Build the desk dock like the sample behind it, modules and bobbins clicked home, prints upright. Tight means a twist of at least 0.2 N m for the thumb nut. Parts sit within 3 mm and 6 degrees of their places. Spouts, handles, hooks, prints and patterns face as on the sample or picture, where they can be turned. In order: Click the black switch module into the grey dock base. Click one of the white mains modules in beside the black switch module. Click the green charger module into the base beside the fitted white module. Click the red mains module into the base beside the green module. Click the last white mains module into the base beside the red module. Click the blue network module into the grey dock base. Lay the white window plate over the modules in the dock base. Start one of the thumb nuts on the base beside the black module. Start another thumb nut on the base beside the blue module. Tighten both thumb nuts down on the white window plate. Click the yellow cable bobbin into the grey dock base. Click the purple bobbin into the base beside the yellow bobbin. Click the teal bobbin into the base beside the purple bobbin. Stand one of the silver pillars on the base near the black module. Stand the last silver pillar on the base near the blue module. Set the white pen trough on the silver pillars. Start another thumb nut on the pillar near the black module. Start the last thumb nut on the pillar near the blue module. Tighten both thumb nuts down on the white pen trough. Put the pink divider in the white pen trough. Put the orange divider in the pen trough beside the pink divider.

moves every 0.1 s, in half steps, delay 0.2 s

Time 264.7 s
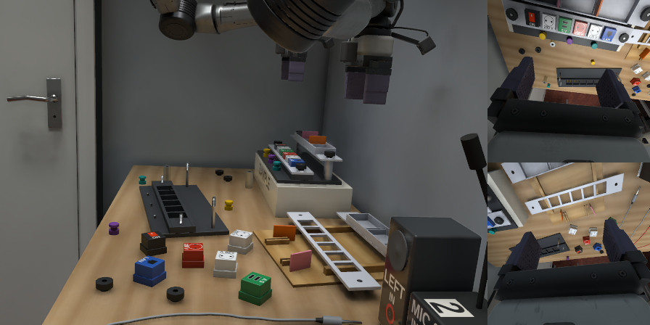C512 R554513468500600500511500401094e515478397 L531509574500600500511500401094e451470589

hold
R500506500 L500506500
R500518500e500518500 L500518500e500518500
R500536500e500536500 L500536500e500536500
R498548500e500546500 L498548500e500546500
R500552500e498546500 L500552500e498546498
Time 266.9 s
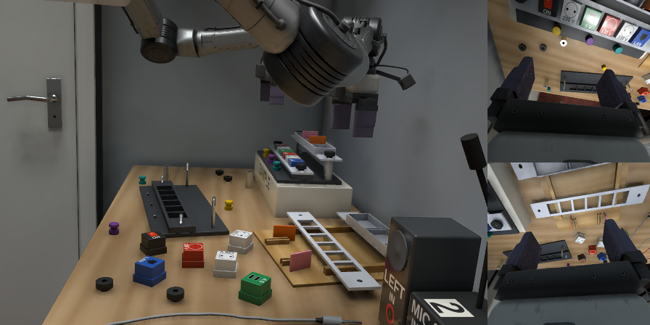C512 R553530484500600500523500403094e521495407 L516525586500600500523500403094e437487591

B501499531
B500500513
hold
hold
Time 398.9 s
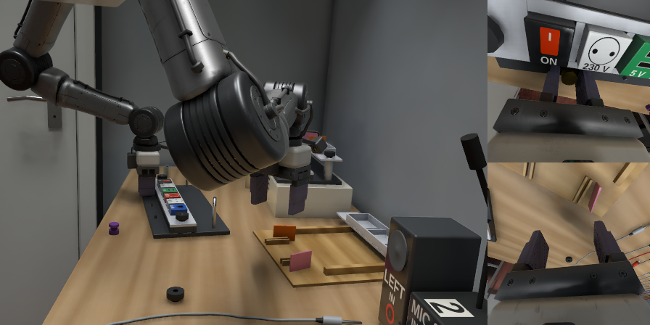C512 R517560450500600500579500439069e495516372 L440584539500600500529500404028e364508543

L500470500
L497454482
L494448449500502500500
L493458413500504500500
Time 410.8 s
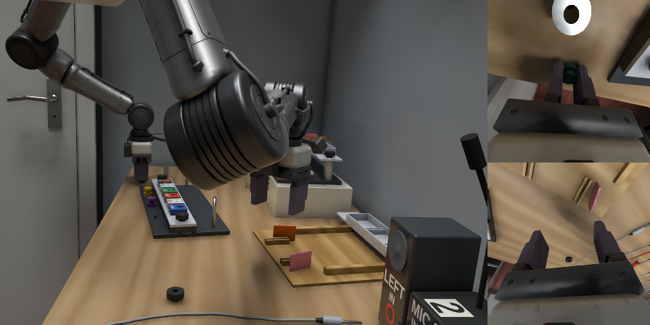C512 R517560450500600500579500439069e495516372 L428585578500600500525500403019e361495561

L527454408500498500500
L533478392
L535494384500498500500
L537498383500496500500
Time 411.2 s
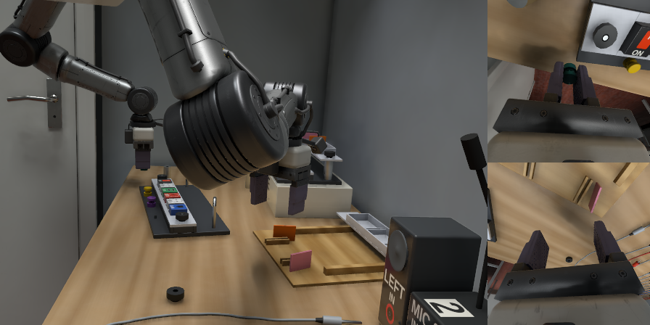C512 R517561450500600500579500439069e495516372 L433573563500600500526500403019e358493558

L537500385
L537500387498498500500
L535500386498498500500
L535500386
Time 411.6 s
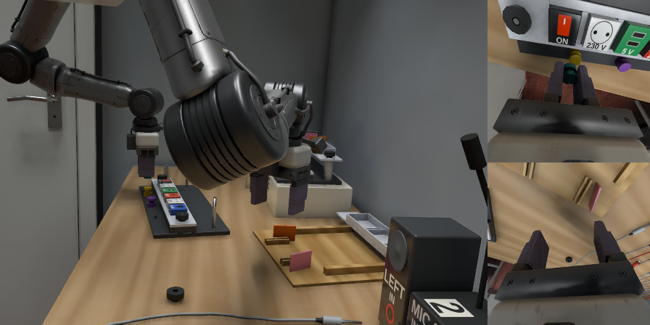C512 R517560450500600500579500439069e495516372 L440572541500600501527501404019e361504546

L535502386500498500500
L535504390
L530514398500498500500
L527524412
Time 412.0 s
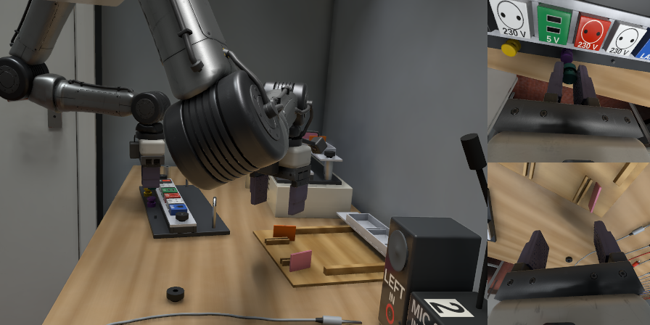C512 R517560450500600500579500439069e495516372 L448573514500600500529500404019e367514530

L519532439
L511534467
L503522488
hold
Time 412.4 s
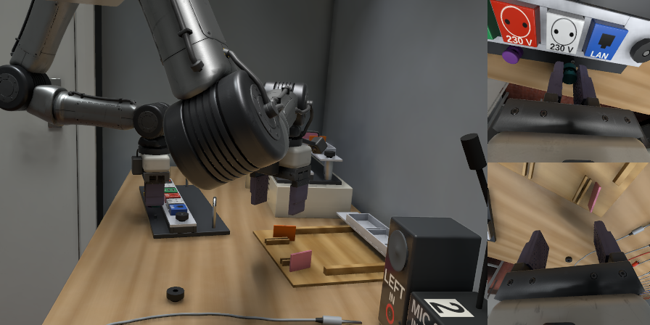C512 R517560450500600500579500439069e495516372 L453578498500600500529500404019e374520517

hold
L500504502
L500510502
L500514500
L500514500
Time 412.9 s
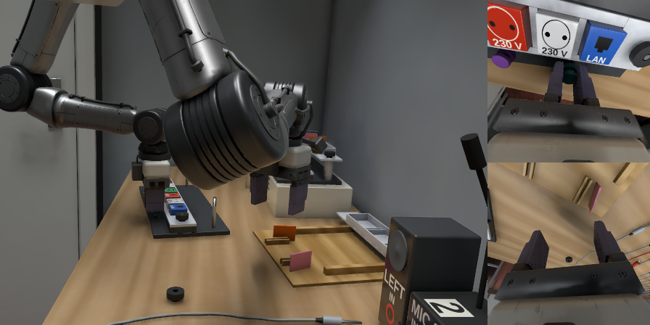C512 R517560450500600500579500439069e495516372 L453580497500600500529500404019e375520515

L500508500
hold
L500502500
hold
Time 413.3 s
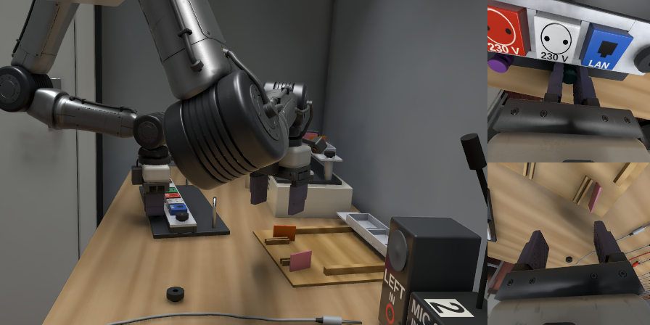C512 R517561450500600500579500439069e495516372 L453582497500600500529500404019e375520515

L500502500
L500506500
L500512500
L500520500
L500528500
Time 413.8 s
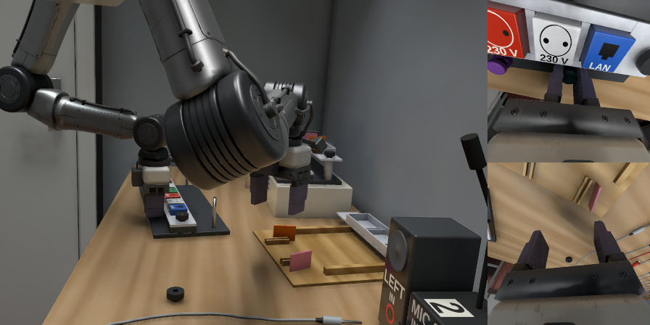C512 R517560450500600500579500439069e495516372 L453583497500600500529500404019e375520515

L500528500
hold
L500516500
L500506500
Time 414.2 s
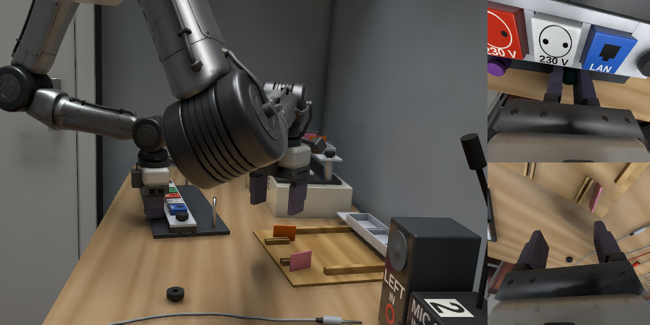C512 R516561451500600500579500439069e495516372 L453584497501600500530500404019e375520515

L500502500
L500498500
hold
hold
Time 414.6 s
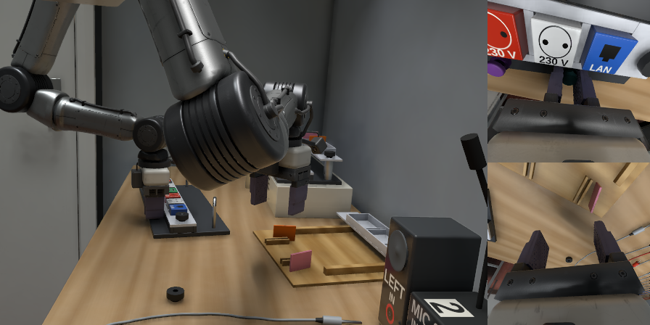C512 R517561450500600500579500439069e495516372 L453584497501600500530500404019e375520515

L500498500500500502510
L500498500500500502509
L500498500500500500500
hold
L500496500
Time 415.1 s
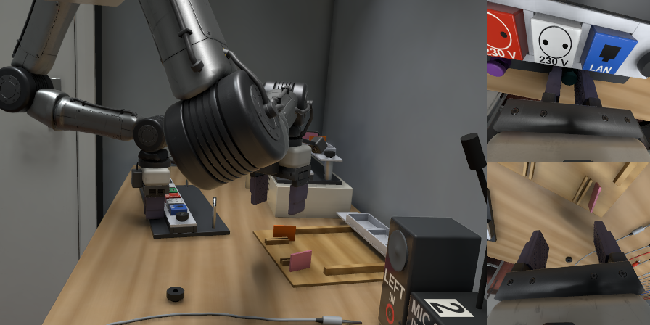C512 R517560450500600500579500439069e495516372 L453584497500600500530500404027e375520515

L500480500
L500460506
L497446536
L492444572
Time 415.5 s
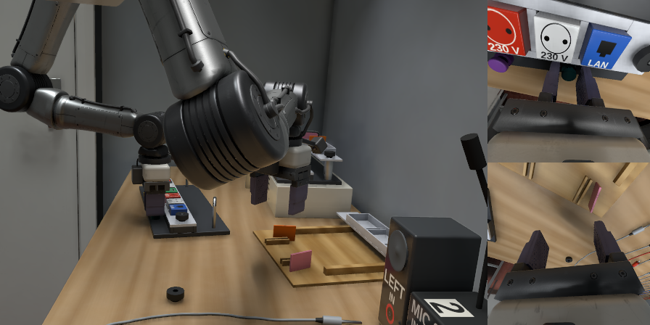C512 R517560450500600500579500439069e495516372 L453582497500600500530500404028e375520515

L490460602
L489478615500502500508
L491488620
L490490622500502500500
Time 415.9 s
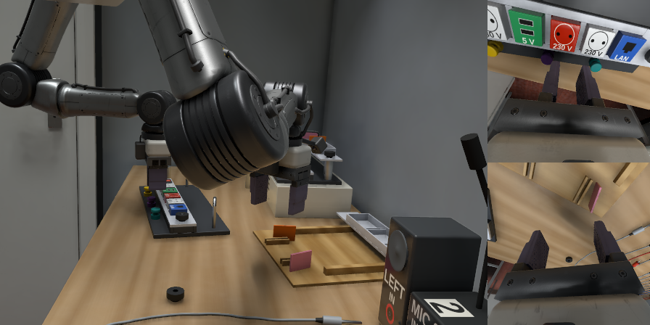C512 R517560450500600500579500439069e495516372 L452571513500600500529500404028e372518524

L490492624
L490492622500502500500
L490492622
L488492621502502500500
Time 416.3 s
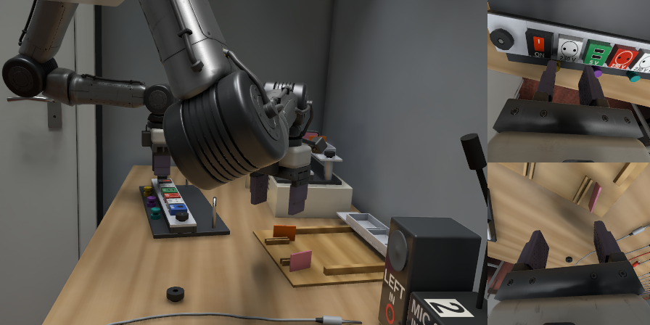C512 R517560450500600500579500439069e495516372 L450569539500600500528499404036e369512541

L488492621
L489494617500502500500
L491502612
L492512600
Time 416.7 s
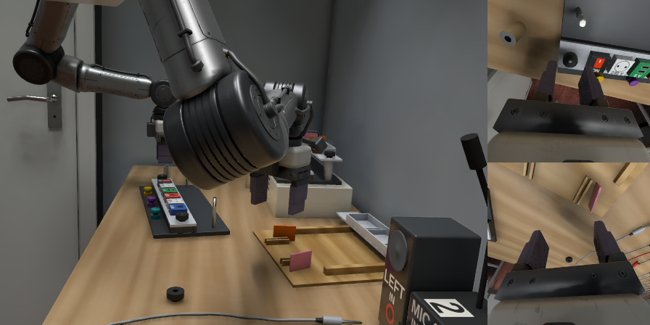C512 R517560450500600500579500439069e495516372 L447567565500600500527500404036e368504556

L494522572
L497528542
L497520516
hold
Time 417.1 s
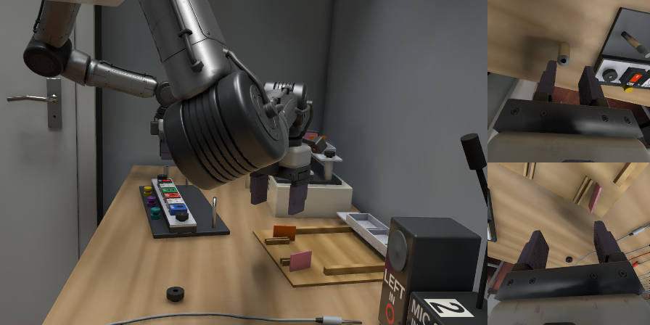C512 R517560451500600500579500439069e495516372 L446570584501600499526499403036e370499564

L500500500
hold
hold
hold
L500514500
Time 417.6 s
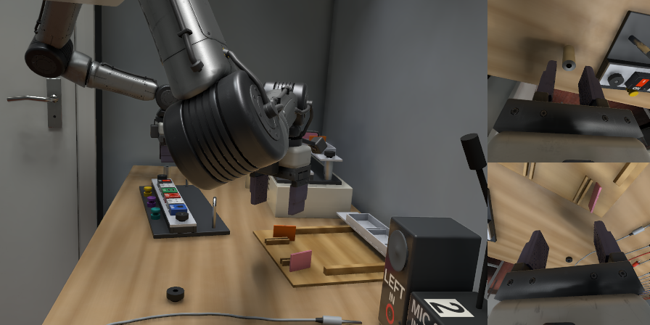C512 R517560450500600500579500439069e495516372 L446572585500600500526500403036e371499564

L500530500
L500542500
L500544500500502500464
L500530500
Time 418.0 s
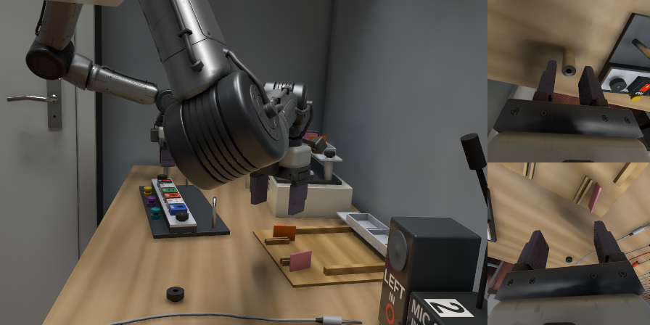C512 R517560450500600500579500439069e495516372 L446576585500600500526500403036e372501564

L500512500
hold
hold
L500500500
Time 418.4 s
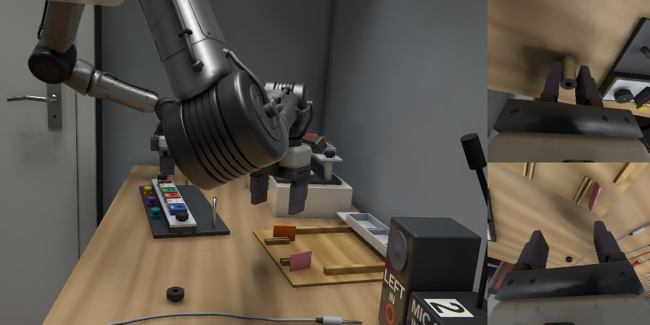C512 R517560450500600500579500439069e495516372 L446581585501600500525500403021e374503562

hold
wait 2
L500482500
L502462496e490492503
L515438485
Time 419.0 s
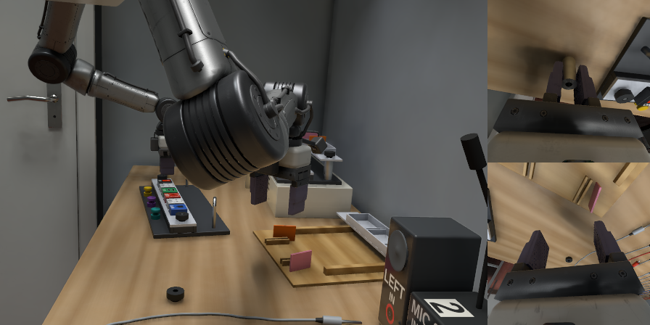C512 R517560450500600500579500439069e495516372 L446581585500600500525500403020e374503562

L529424466
L542422451
L551432442
L557446436
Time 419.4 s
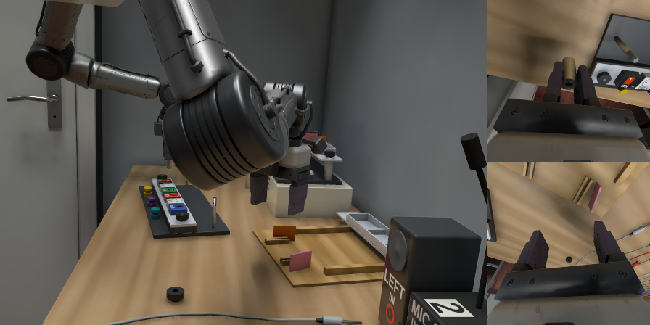C512 R517560450500600500579500439069e495516372 L449569582501600500525500403020e372501564

L555462438
L538490455
L520516475
L507518491
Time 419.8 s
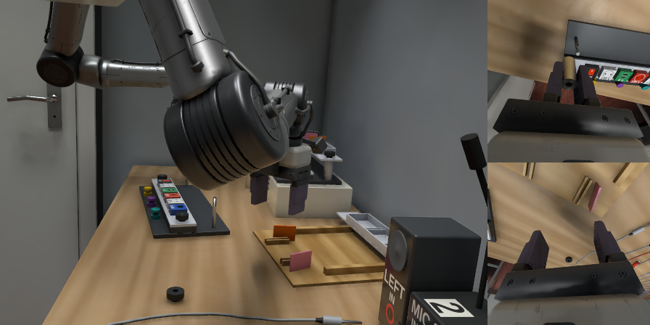C512 R517560450500600500579500439069e495516372 L460557569500600500525500403020e378505564

hold
hold
hold
L500504502
L502508502
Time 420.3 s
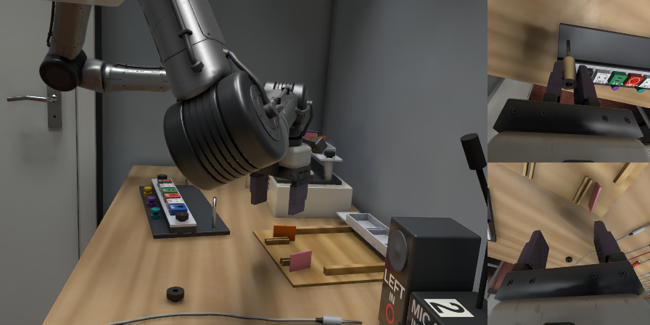C512 R517560450500600500579500439069e495516372 L463559566500600500525500403020e381508562

L502512502
L502514500
L500510500
L500504500
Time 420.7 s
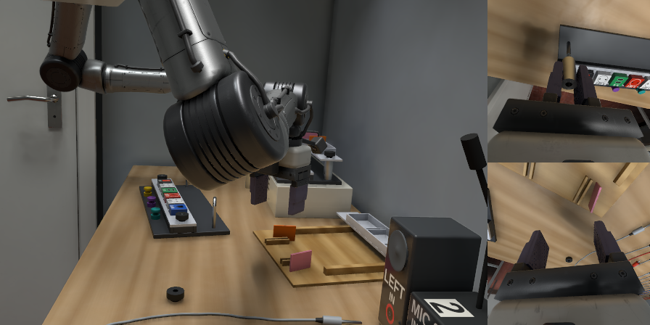C512 R517560450500600500579500439069e495516372 L463561566500600500525500403020e381508562

hold
hold
L500520500
L500538500
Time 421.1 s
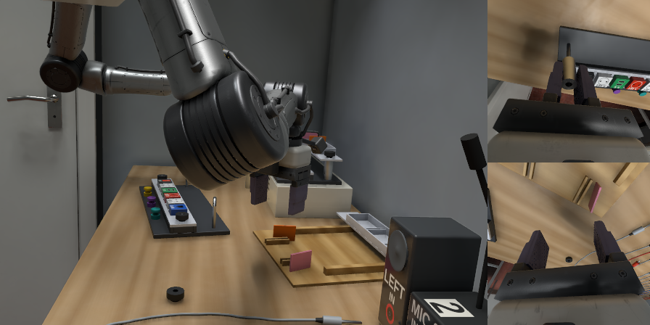C512 R517560450500600500579500439069e495516372 L463562566500600500525500403020e381508561

L500546500
L498548500
L500548498
L500544500
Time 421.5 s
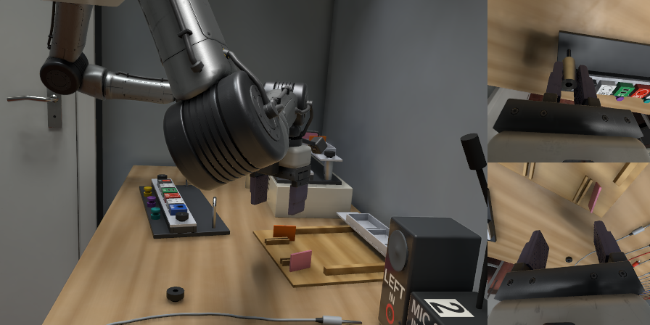C512 R517560450500600500579500439069e495516372 L463569566500600500525500403020e382510560

L500530500
L500516500
hold
hold
